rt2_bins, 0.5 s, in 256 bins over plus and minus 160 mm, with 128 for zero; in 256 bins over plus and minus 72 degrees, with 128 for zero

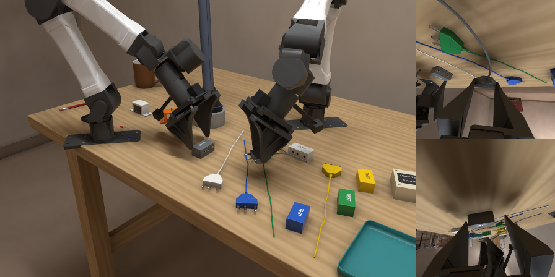R 162 -54 29, 42 51 -75, -75 66 2, 75. L 311 67 58, 5 -58 -81, 100 9 0, 41. Camera 975 -158 444, -88 14 -45, 16 99 0

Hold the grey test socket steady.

0 124 123 130 139 116 126 0 117 109 123 128 129 100 150
